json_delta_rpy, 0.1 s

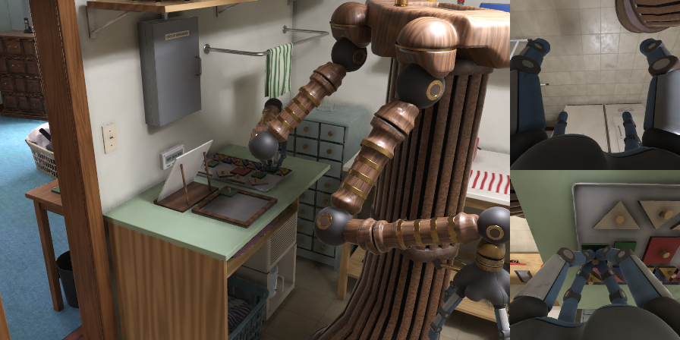R 262 -594 75, 0 0 -100, 5 -100 0, 9, tips 0 -13 179, 14 0 179, 0 15 179, -14 0 179. L 80 622 137, 0 0 -100, 0 -100 0, 195, tips 0 110 179, 110 0 179, 0 -110 179, -110 0 179. Base. Camera 823 1430 959, -21 -89 -39, -97 23 1

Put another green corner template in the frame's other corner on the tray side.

{"right": {"position": {"x": 10.0, "y": 20.6, "z": 0.3}, "grip": 0.00}}
